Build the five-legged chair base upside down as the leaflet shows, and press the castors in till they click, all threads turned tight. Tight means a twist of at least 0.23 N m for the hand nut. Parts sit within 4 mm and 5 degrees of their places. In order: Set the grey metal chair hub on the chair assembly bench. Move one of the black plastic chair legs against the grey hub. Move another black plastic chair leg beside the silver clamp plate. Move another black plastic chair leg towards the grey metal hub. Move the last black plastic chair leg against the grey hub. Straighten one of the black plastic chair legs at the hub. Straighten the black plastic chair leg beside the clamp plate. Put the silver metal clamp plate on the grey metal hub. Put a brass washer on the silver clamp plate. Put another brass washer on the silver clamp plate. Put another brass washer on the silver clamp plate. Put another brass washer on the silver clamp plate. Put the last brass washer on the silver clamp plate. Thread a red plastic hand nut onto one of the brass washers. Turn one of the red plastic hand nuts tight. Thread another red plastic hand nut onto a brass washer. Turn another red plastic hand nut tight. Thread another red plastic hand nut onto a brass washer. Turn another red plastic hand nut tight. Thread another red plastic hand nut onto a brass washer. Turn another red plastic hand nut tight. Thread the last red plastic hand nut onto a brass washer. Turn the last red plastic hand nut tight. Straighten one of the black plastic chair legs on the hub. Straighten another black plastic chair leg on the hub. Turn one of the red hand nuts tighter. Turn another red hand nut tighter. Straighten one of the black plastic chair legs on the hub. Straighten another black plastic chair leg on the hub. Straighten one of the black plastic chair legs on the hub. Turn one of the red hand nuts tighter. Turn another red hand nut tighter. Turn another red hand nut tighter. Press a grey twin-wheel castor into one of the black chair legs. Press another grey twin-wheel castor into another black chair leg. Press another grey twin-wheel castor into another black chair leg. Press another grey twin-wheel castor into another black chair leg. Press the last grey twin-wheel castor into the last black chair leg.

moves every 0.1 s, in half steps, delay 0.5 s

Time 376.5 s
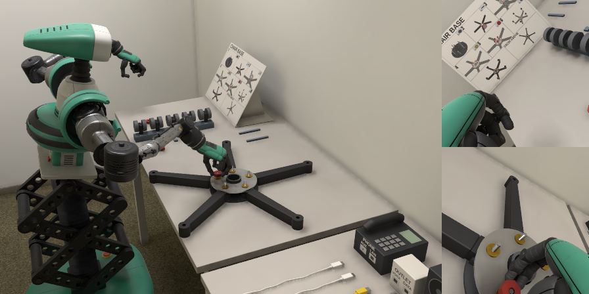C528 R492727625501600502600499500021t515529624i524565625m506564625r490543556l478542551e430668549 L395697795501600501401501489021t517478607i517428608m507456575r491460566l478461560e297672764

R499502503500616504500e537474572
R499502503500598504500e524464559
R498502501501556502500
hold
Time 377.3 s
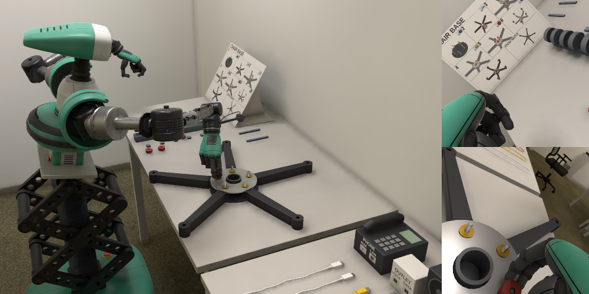C528 R492727626502600497485497401021t514529624i524565625m506564625r490543556l478542551e458656582 L395697796501600501401501489021t517478607i517428608m507456575r491460566l478461560e297672764

Rt500499500i500501500m500501500
R500502500501500502500t500499500i500501500m500502500
Rt500499500i500502500m500502500
Rt500498500i500502500m500503500
Rt500495500i500505500m500506500r500499502l500499502
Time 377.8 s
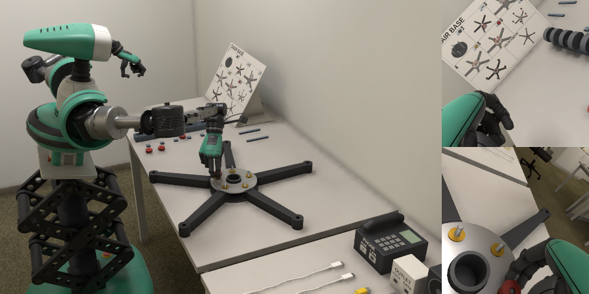C528 R492726626502600497477497403023t515527624i524566626m506564625r490543556l478542551e458656583 L395697795501600500401501489021t517478607i517428608m507456575r491460566l478461560e297672764

Rr500499504l501498503
Rr501497505l501498506
Rt500499500i499501500r500499506l500499504
R500498500502490499500i499500500m501500500l500500502
R504492499504464500500r500501503l500500502
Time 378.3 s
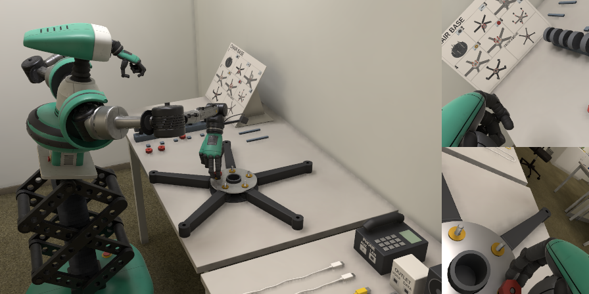C528 R492727626501600497477498403028t515525624i524568626m506567625r490543556l478542551e458656583 L395697795500600500401501489021t517478607i517428608m507456575r491460566l478461560e297672764

R503488497505432502500r500500502e482488468
R501488497503406501500r500500502e472484453
R500490500499390498500l501500501e462496437
R500492500499382498500e448510423
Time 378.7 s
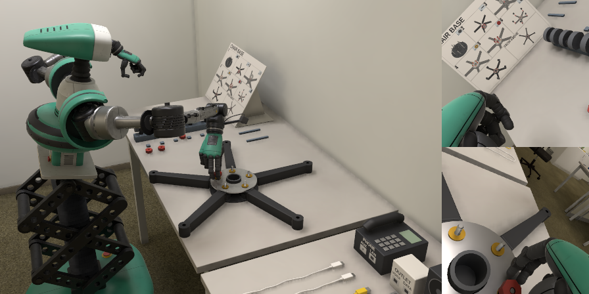C528 R492727626501600497478498402036t515522624i524572626m506572625r490540563l478540557e458656583 L395697795501600500401501489021t517478607i517428608m507456575r491460566l478461560e297672764

R498494501499382498500e436534406
R498492501499382498500l500500501
R499494498499384496500
R501494497499384496500
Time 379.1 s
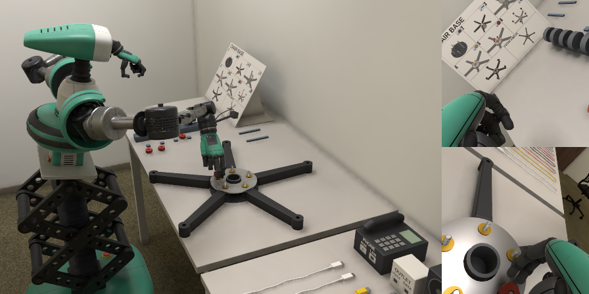C528 R492725625500600501521501402036t515521624i524572626m507572625r490541565l478540558e454654576 L395697795500600500401500489021t517478607i517428608m507456575r491460566l478461560e297672764

R499496496499388498500
R499496496499394498500
R501498497499400498500
R503500497500404500500
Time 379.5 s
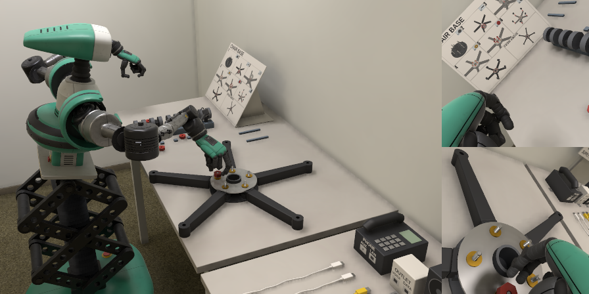C528 R492724626499600500592501462036t515521624i524572626m507572625r490541566l479539559e441660559 L395697795500600500401501489021t517478607i517428608m507456575r491460566l478461560e297672764

R504500499501406502500
R502500499501406502500
R502500499501404502500
R502500499501400502500
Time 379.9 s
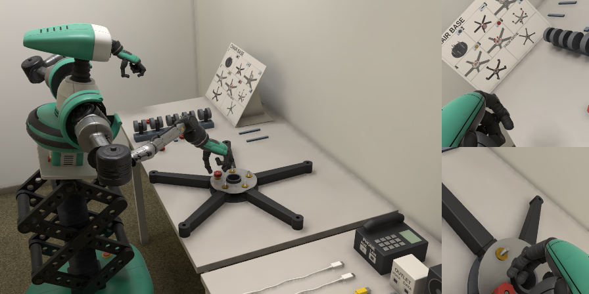C528 R492724626499600499592501540036t515521624i524572626m507572625r490541566l478539560e423671546 L395697795501600500401501489021t517478607i517428608m507456575r491460566l478461560e297672764

R500502500501394504500
R500504500501386504500e582462555
R501504502499382503500
R501502502499382503500
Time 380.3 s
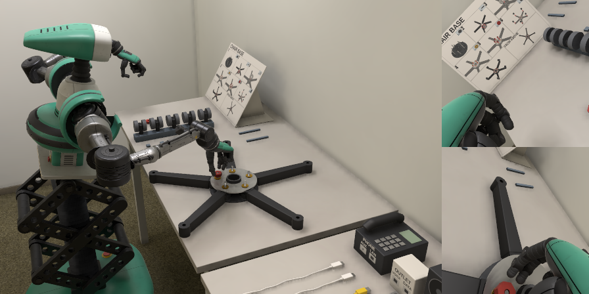C528 R492724625500600498545501589036t515521624i524572626m507572625r490541566l478539560e422671545 L395697795501600500401501489021t517478607i517428608m507456575r491460566l478461560e297672764

R499504503499382503500e579474586
R499504503499380503500
R501502502499380503500
R499506503497382503500e545490577
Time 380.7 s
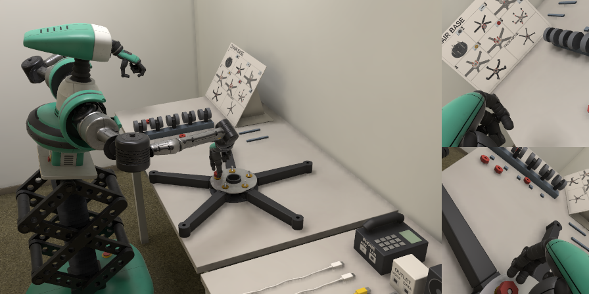C528 R492724625500600499478501598036t515521624i524572626m507572625r490541566l478539560e435665553 L395697795501600501401501489021t517478607i517428608m507456575r491460566l478461560e297672764

R501506502496382501500
R500506500497386499500e522486549
R498504501498424501500
R498500501498470501500
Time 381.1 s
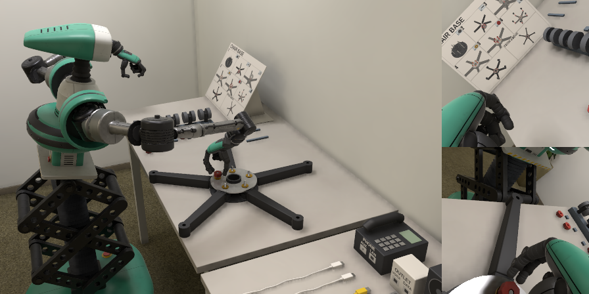C528 R492725625501600500407501537036t515521624i524572626m507572625r490541566l478539560e451660569 L395697795500600501401500489021t517478607i517428608m507456575r491460566l478461560e297672764

R500500500
hold
Rt500502500i500497500m500498501
R501500502498500501500t500508500i500494500m500493501
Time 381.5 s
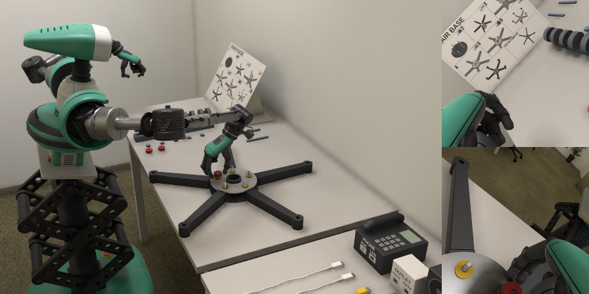C528 R492726625501600501409501458036t515521624i524572626m507572625r490541566l478539560e458658582 L395697796500600500401501489021t517478607i517428608m507456575r491460566l478461560e297672764

R501498502t500510500i500494500m500495500
Rt500505500i500494500m500494500
R500498500500502500500t500502499i500497499m500496498
R500500500500526500500t501511497i499493498m499492497r500500498l500500498
